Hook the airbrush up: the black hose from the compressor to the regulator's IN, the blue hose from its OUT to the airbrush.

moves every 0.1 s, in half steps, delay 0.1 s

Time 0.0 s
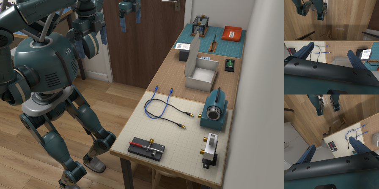C540 R450612453500600500557500582110e382578427 L482626532499600499557501582110e441594591

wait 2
L500500500500496500500
L500500500498488500500
L500500500498480500500e501504504
L500500500496472501500
L500502500496464501500e502508508
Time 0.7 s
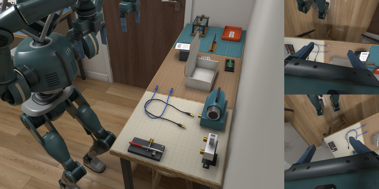C540 R450612453500600500557500582110e382578427 L482626532499600498547502588110e441594591

L500502500494458501500e502510510
L500502500494452501500e502512510
L500502500492446502500e502512510
L500500498493442504500e502512510
L500500498493438506500e502510510
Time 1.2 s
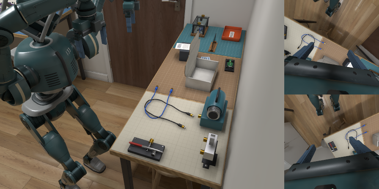C540 R450612453500600500557500582110e382578427 L482626532500600492506508600110e442597593

L502502498491434506500e500512510
L502502498492432508500e501514512
L500502498490430508500e503516512
L500502498490430510500e503514512
L500502498492432512500e502514510
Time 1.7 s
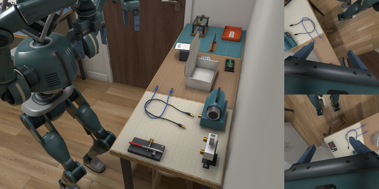C540 R450612453500600500557500582110e382578427 L482627531500599484446513583110e442600596

L500500498492436512500e502512508
L499500496492438512500e502514510
L499500496492440512500e502512510
L502500498492446512500e502512508
L500500498494452511500e502512508
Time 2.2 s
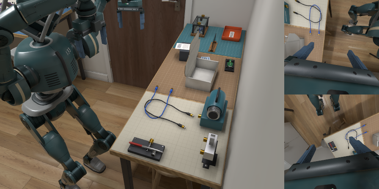C540 R450612453500600500557500582110e382578427 L482627530500597477408509539110e443604598

L500502498494458511500
L500502498496464509500e501508506
L500500498495472507500
L500500498497480505500e503506503
L500500500499486504500
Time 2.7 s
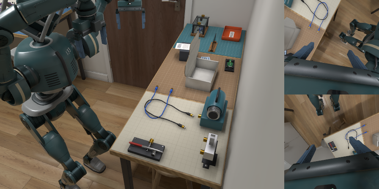C540 R450612453500600500557500582110e382578427 L482627530499596473400501506110e443606600

hold
hold
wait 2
L500498500498498500500
L500498502494496501500
L501498504490494502500
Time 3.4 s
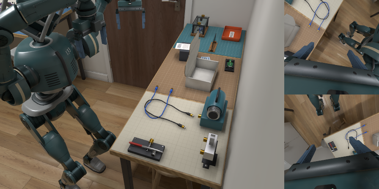C540 R450612453500600500557500582110e382578427 L482627530499596472400500501110e443606600

L501498506487492505500
L501496506485490507500
L502494508481488508500
L499494506477488509500
L499494504476488511500
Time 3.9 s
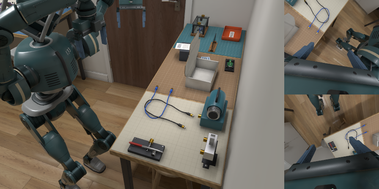C540 R450612453500600500557500582110e382578427 L482626531498592460400495493110e443613604

L500494502474488514500
L502492498473488516500
L501490494471490519500e517552511
L498488490472492521500e526554505
L497486486472496522500e533554499
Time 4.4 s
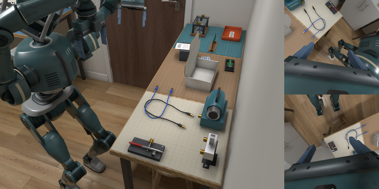C540 R450612453500600500557500582110e382578427 L482624531491578438403478486110e446627609

L496482480472498522500e538554494
L493478477475500524500e541550489
L490474472479504525500e547542481
L486472466481508525500e550532477
L483472461484510522500e551524472
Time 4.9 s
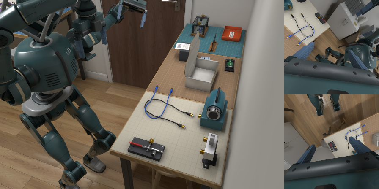C540 R450612453500600500557500582110e382578427 L481618526477558422411455493110e456640606

L482476457492510520500e553516464
L486494448505508515500e558508455
Re500496498 L494520434518506508500e559494450
L498544425531504499500e554482445
L500554424539500489500e554474439
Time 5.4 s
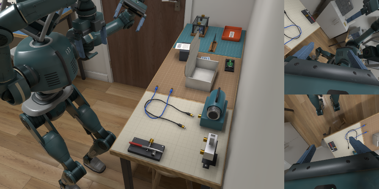C540 R450612453500600500557500582110e382577427 L477616512462553424419441499110e471643596

L501556428541498483500e546466441
L502554436538496479500e537458443
L503548446538494475500e527452447
L503540456535490474500e520450451
L504532464531490473500e511448457
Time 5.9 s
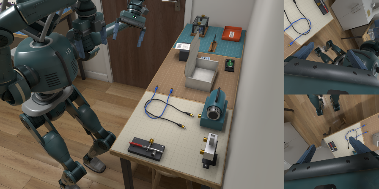C540 R450612453500600500557500582110e382578427 L477630494474581448411459479110e482633580

L508528472527490474500e506450462
L509522477523490474500e502454465
L509518484519490475500e498458472
L510512488516492478500e497466476
L510508492513494483500e496470480
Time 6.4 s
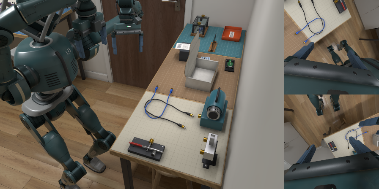C540 R450612453500600500557500582110e382578427 L479637487500595469408488464110e484621570

L507506494510494488500e495478487
L503502497506496490500e496484491
L502500500
L502500500
hold
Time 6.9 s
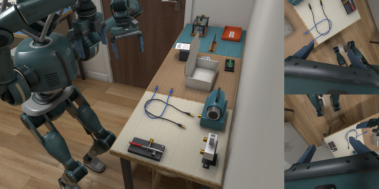C540 R450612453500600500557500582110e382578427 L481638485512597477409501459110e483615567

hold
hold
B502500503
B508499513
B518499527
B528499542
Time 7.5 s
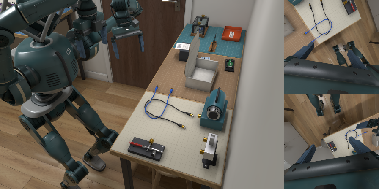C540 R451612454500600500555500583110e384578426 L482638486512596477409501458110e483616568

B536499555
B542499565
B546499570
B548499572
B546499571
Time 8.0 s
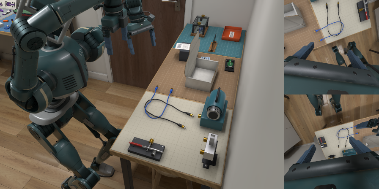C540 R476612459500600500537500593110e415578419 L499638498517596480420501440110e483616578

B542499566
B537499557
B530499545
B521500532
B510500516
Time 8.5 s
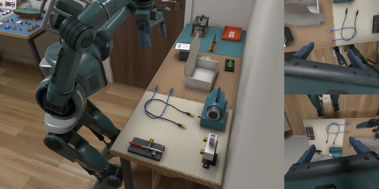C540 R501612472500600500515500599110e451578418 L514639514521597484435501424110e480616589

hold
hold
hold
hold
hold
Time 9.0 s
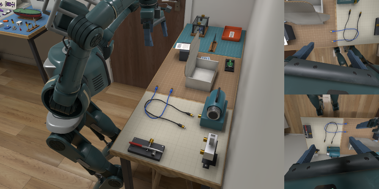C540 R503612474500600500512500599110e455578419 L515638516521597485438501422110e480616590

hold
R503510495500514502460 L505506493500500500460
R506522490500532502460 L511512485500500500460
R511534485501550504460 L518518478500500500460
R515542482503566503460e507504478 L523522473500498500460
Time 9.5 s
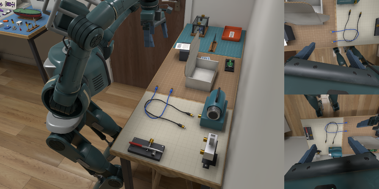C540 R504615473499600500523500597098e455578418 L516640515521597485438501422099e481616589

R518550480503576505460e516512468 L528528467500498500460
R520556477503582505460e520516461 L529530465500500500460
R520556477505584505460e519518457 L529530465498500498460
R518556480505584503500e515516458 L529530463498498498468
R520556479505586503500e512516461 L529532463
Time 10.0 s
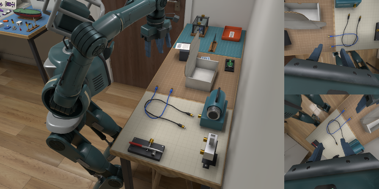C540 R508628467496600505580500560053e459581410 L523647506521596484438501422054e487616583

R522556477507586503500e506512464 L529530463
R522556477506584501500e504514464 L527530465
R522554479506584499500e505514466 L527530465
R522554479506586499500e502510471 L527530463
R524556476506586499500e503510475 L529530463500498500500
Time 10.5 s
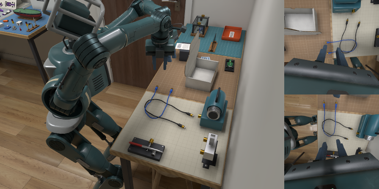C540 R513642462501599511600500494031e461585400 L530654498522596484439501421031e494617575

R525556476505586497500e507514474 L527530463
R525556476505586495500e509516477 L527530463
R525556474505586495500e509514484 L527530463498500498500
R523556474503584495500e510512492 L527530465498498498500
R525554474503584493500e516512499 L527530465
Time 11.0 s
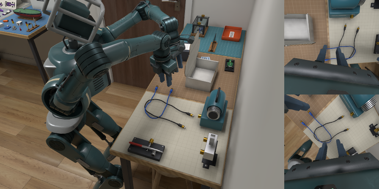C540 R520658455514598511560500420031e463588394 L538663487522596484439501420031e500619566

R525556472501586494500e519514504 L527530463
R523554473501586494500e524516507 L527530463
R522556471501586494500e529520510 L527532463
R524556470498586492500e537528508 L527532463
R522560471497582495500e543538509 L527536463500498500500
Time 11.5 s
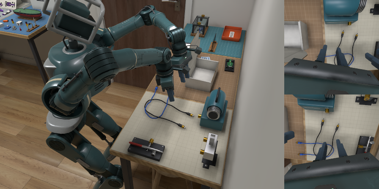C540 R527673448523597497486500401031e469592395 L545672477522596484440500420031e505622556

R523570473497566495500e546544506 L528550467
R521576475499546496500e545552498 L525564474
R517564484500524498500e536546494 L518558482498500498500
R510544490e523536491 L512542489
R503522497500502498500e511520494 L505520497
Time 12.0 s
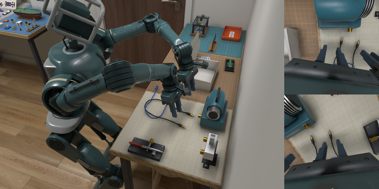C540 R532691441521596484439500421031e480604396 L552685469522596484441500419031e509629548

hold
R500500500500500500500
hold
hold
R504516499
R508534498500500500492e516526499
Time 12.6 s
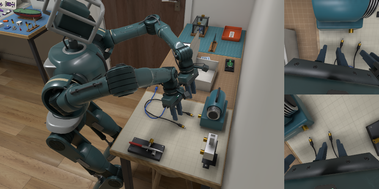C540 R533694441522596483439500421031e481607395 L553688469522596483441500419031e510630547

R512548497e522536499
R513552495500498500500e521542495
R509546496e520542496
R507532496e512534491
R503516497
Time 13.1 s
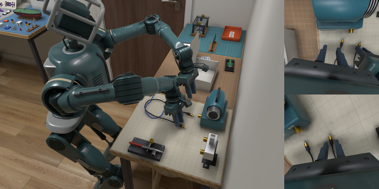C540 R535705440521596483439500421023e486616394 L553688469522596483441500419031e510630547

hold
hold
R500500500500500500477
hold
hold
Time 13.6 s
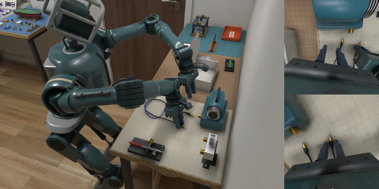C540 R536707440522596483439500421019e487618394 L553688469522596483441500419031e510630547

hold
hold
hold
R501480494
R501458485 L497502497
R500444463500492500500 L492506490
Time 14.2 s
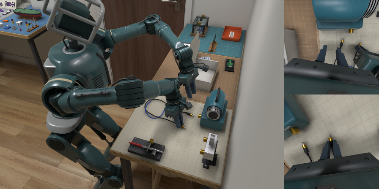C540 R536706439522596483439500421012e486618393 L553688469522596483441500419031e510630547

R500442436500484500500 L486512483
R501450412500474500500 L478518472
R502462399498470500500 L472520465502498500500
R514476405498472502500 L474520465
R528486424500478502500 L479516472
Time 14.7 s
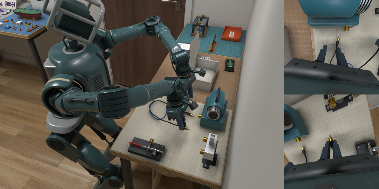C540 R537692422525596487454500411012e474614377 L548691463523596484441500419031e510631543

R534496452500488500500e492528475 L488512484
R531500475e504524491 L494506491
R518502490 L497502497
hold
hold
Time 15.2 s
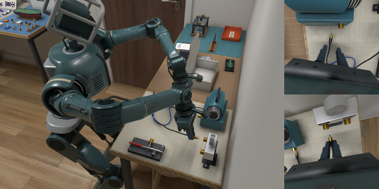C540 R544690409525596490463500407012e472619370 L545694459523596484441501419031e511632540

hold
hold
hold
L508516498500498500500
L518534498498496502493
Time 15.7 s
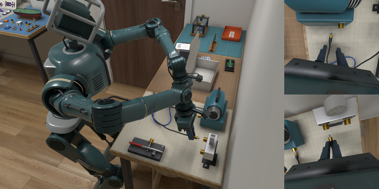C540 R544690410526596490463500407012e472619370 L545694459523596484441501419031e511631540

L523550495498494502500
L525554494
L519546494
L511532495500498498500
L505516497
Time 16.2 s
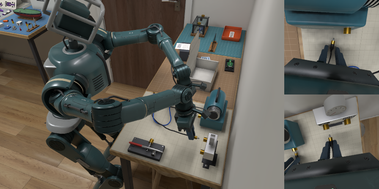C540 R544690410526596490463500407012e472619370 L550705458522596484444499417024e512639536

L502506500
hold
L500502500500500500477
hold
hold
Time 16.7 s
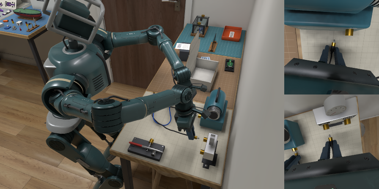C540 R544690410526596490463500407012e472619370 L551707458523596485445500417015e512640536

hold
L498498498
L497480497
L497462495500496500500
L490458482500486500500
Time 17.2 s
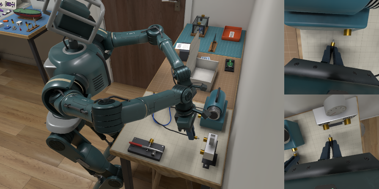C540 R544691410526596490463500407012e472619370 L551705457523596484445500416011e512639536

L483466467500476500500
L482476465500472500500
L483488469500476500500
L490494482500486500500
hold
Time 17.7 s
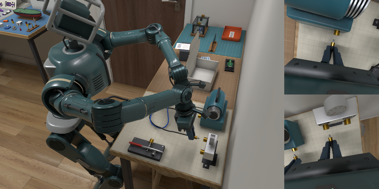C540 R544690410526596490463500407012e472619370 L547698450526596490463500407011e511634528

hold
hold
hold
hold
hold
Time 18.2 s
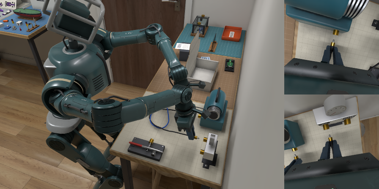C540 R544690410526596490463500407012e472619370 L547698450526596490463500407011e511634527

hold
hold
hold
R512504499500498500500
R522508499
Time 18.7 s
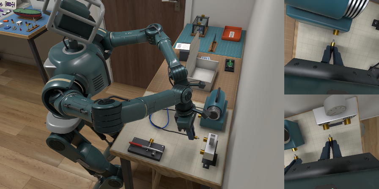C540 R544690410526596490463500407012e472619370 L547698450526596490463500407011e511634527

R522506499
R518500496
R517498494500500498500 L498500500
R519500492
R522498489497500495500
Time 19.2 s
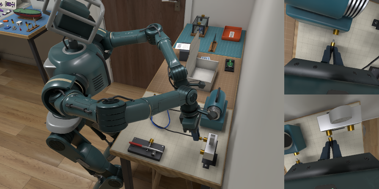C540 R549691409525596490464500407012e474621372 L546698450526596490463500407011e511634527

R530498485496500491500
R537496484495500489500
R539496483495500487500
R537496484
R537494484
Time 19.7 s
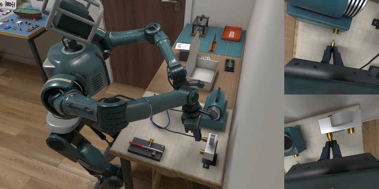C540 R550691408526596488464499407012e476621374 L546698450526596490463500407011e511634527

hold
R535492484
R526494488500500490500
R515496493501500496500
R503500497502500498500
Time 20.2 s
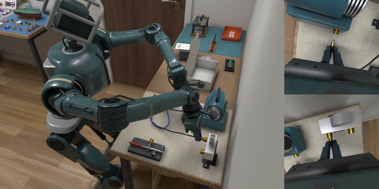C540 R550691408526596489464499407012e476621374 L546698450526596490463500407011e511634527

R496502501502500500500
R494502501
R496502501500500502500
hold
hold
